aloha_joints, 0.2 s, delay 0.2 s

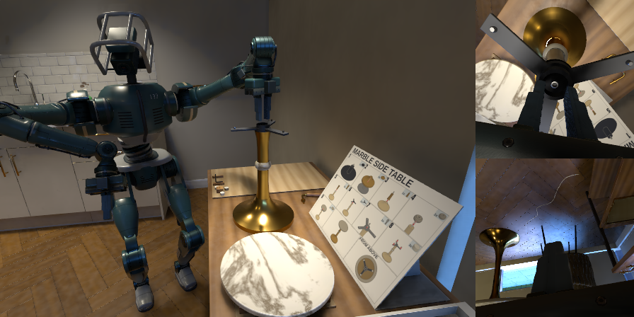R joints 105 43 -127 129 -134 75 -64, 443 -205 122, 55 -18 -82, 32 95 0, 0. L joints 116 36 -97 57 103 -108 28, 560 304 385, 1 0 -100, -10 100 0, 24. Torso joints 329. Base. Camera 1263 -193 559, -82 46 -35, 50 86 -4
[2.018, 0.622, -1.692, 0.996, 1.802, -1.880, 0.486, 0.22, 1.829, 0.748, -2.214, 2.244, -2.339, 1.304, -1.114, 0.00, 0.329, 0.000, 0.000, 0.000]

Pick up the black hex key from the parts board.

[2.031, 0.607, -1.685, 0.965, 1.800, -1.904, 0.473, 0.22, 1.829, 0.748, -2.214, 2.244, -2.339, 1.304, -1.114, 0.00, 0.329, 0.000, 0.000, 0.000]
